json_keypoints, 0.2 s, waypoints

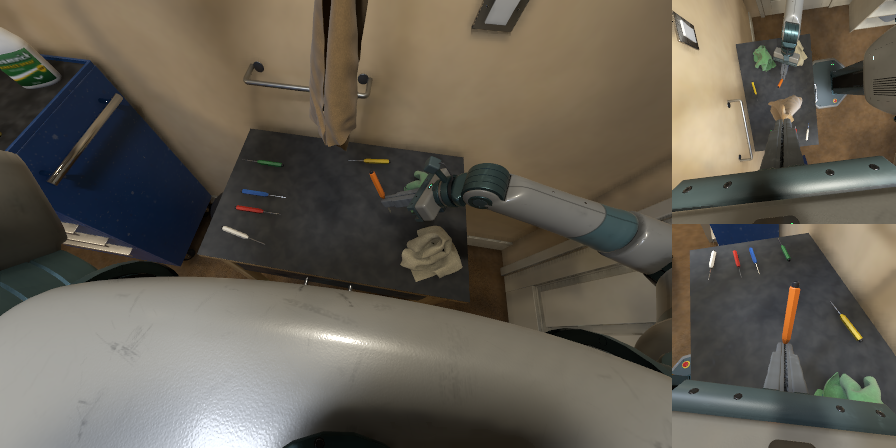R 475 -82 869, 23 59 -78, 90 -43 -6, 2. L 486 63 1439, -1 -8 -100, -100 0 1, 2. Base. Camera 114 8 1472, 41 6 -91, 15 -99 0
{"right": {"points": [447.3, -152.4, 962.0, 464.8, -77.4, 869.3, 484.7, -86.9, 868.0]}, "left": {"points": [486.8, 73.1, 1558.9, 475.4, 63.0, 1439.4, 497.0, 63.0, 1439.3]}, "base": [0.0, 0.0, 0.000]}

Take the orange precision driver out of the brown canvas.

{"right": {"points": [442.6, -146.3, 971.0, 465.1, -87.7, 868.2, 481.5, -99.1, 867.3]}, "left": {"points": [487.5, 92.1, 1549.1, 476.7, 82.2, 1429.6, 496.7, 82.2, 1429.5]}, "base": [0.1, 0.0, 0.000]}
